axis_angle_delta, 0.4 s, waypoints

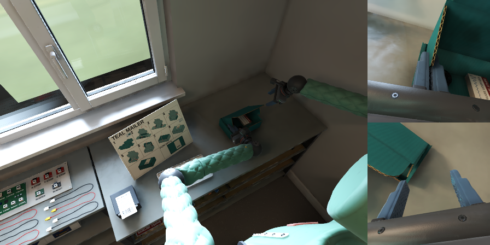R 821 -409 228, 44 20 -88, 81 -52 28, 66. L 792 -176 93, 96 23 -16, 24 -97 3, 2. Base. Camera 112 257 1180, 58 -13 -80, -26 -96 -4

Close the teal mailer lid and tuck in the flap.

right position: 1.3 8.1 2.4; rotation: -0.50 0.35 0.79 38.0
left position: 0.0 0.1 -0.1; rotation: -0.97 0.25 0.06 0.2; gripper: 0.0
base: 0.0 0.0 0.0
